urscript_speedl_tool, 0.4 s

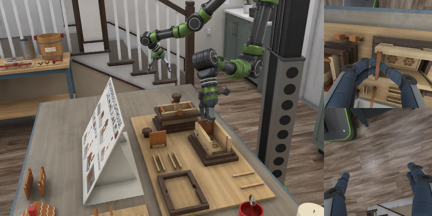R -46 714 2037, 0 100 0, -100 0 -2, 126, tips 0 -75 146, 12 74 147, -12 74 147. L 155 589 1084, -4 99 15, 24 15 -96, 2, tips 0 10 144, 12 -9 145, -12 -9 145. Base. Camera 699, -2 44 90, 100 4 0

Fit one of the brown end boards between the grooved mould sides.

speedl(in_tool([0.000, 0.000, 0.000, 0.00, 0.00, 0.00]), a=5) # right
rq_move(0) # right
set_thumb([0.000, 0.000, 0.000]) # right
set_index([0.000, 0.000, 0.000]) # right
set_middle([0.000, 0.000, 0.000]) # right
speedl(in_tool([0.001, 0.002, 0.018, -0.05, -0.01, 0.00]), a=5) # left
rq_move(255) # left
set_thumb([0.000, 0.000, 0.000]) # left
set_index([0.000, 0.000, 0.000]) # left
set_middle([0.000, 0.000, 0.000]) # left
set_base([0.000, 0.000, 0.000])
